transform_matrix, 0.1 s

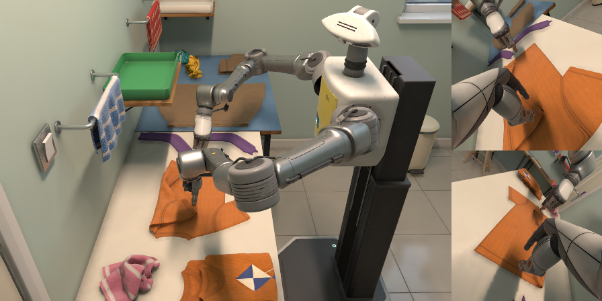R 551 -166 72, 17 0 -99, 3 100 0, 14, tips 15 29 134, 17 72 135, 7 47 80, -11 43 71. L 565 121 77, 5 10 -99, -9 99 9, 16, tips 15 -28 134, 17 -73 135, 7 -47 80, -11 -43 72. Base. Camera 453 1150 984, 0 -82 -57, -100 0 -1
right matrix: -0.986 0.033 0.165 0.551 0.033 0.999 -0.004 -0.166 -0.166 0.002 -0.986 0.072; gripper: 0.014; thumb: 0.015 0.029 0.134; index: 0.017 0.072 0.135; middle: 0.007 0.047 0.080; ring: -0.011 0.043 0.071
left matrix: -0.994 -0.093 0.054 0.565 -0.087 0.991 0.097 0.121 -0.062 0.091 -0.994 0.077; gripper: 0.016; thumb: 0.015 -0.028 0.134; index: 0.017 -0.073 0.135; middle: 0.007 -0.047 0.080; ring: -0.011 -0.043 0.072
base: 0.000 0.000 0.000

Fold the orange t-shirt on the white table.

right matrix: -0.985 0.034 0.167 0.552 0.034 0.999 -0.004 -0.167 -0.167 0.002 -0.986 0.072
left matrix: -0.994 -0.093 0.057 0.566 -0.087 0.992 0.096 0.121 -0.065 0.091 -0.994 0.077; ring: -0.011 -0.043 0.071
